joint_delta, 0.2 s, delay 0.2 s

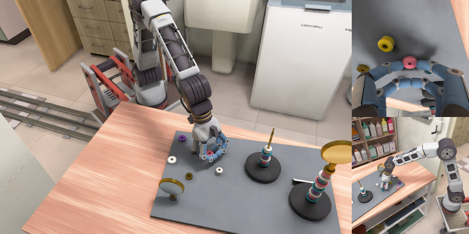R joints 15 17 100 6 43 -106, 907 -138 877, 36 -2 -93, 5 100 0, 22, tips 18 -20 132, 18 19 131, -18 6 126, -18 -6 126. Torso joints 170. Base. Camera 1261 -529 1607, -57 41 -71, 64 76 -7

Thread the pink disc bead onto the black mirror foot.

R501499510502490497485t500510495i500485493m500496498r500504498 T542 B500500500
